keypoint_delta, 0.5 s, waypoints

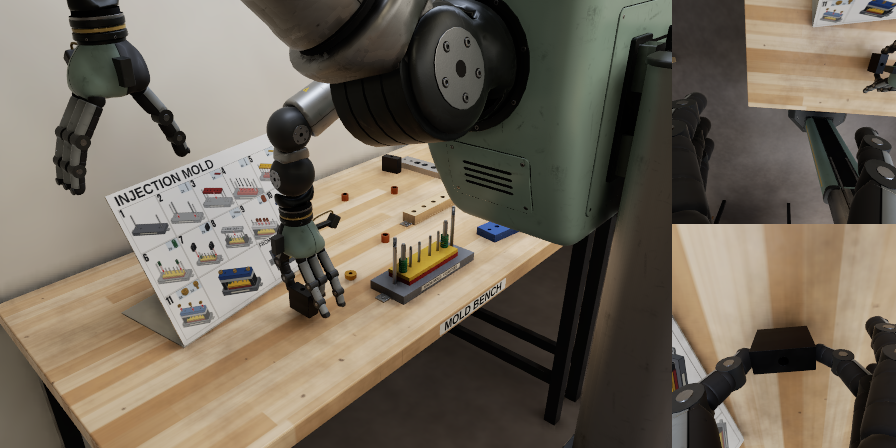R -85 593 913, 1 100 -1, 71 -2 -71, 50, tips 0 -35 145, 23 77 145, 0 32 147, -23 84 143. L -273 243 686, 0 100 0, 72 0 69, 126, tips 0 76 145, 23 -74 147, 0 -74 147, -23 -74 147. Base. Camera 655, -2 45 89, 100 4 0

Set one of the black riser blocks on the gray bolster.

R622373551512499489490499509t500517496i500500500m500474493r500505496 L501500500500499500500499500 B500500500
